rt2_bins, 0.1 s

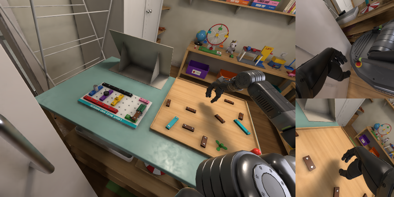R 228 -719 839, 0 1 -100, 76 -65 -1, 30, tips 15 25 124, 24 70 126, 7 70 125, -10 40 66, -21 39 60. L 23 255 440, 5 -17 -99, -84 53 -13, 31, tips 15 -23 124, 21 -70 126, 4 -70 125, -12 -71 122, -28 -73 109. Base. Head -45 34. Camera 149 -64 1246, 47 -59 -66, -69 -71 14

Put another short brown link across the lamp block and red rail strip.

0 119 107 128 128 129 113 175 128 128 128 128 128 128 128 128 128 128 128 128 128 128 128 128 128 128 128 128 128 173 128 128 128 128 128 128 128 128 128 128 128 128 128 128 128 128 128 128 128 128
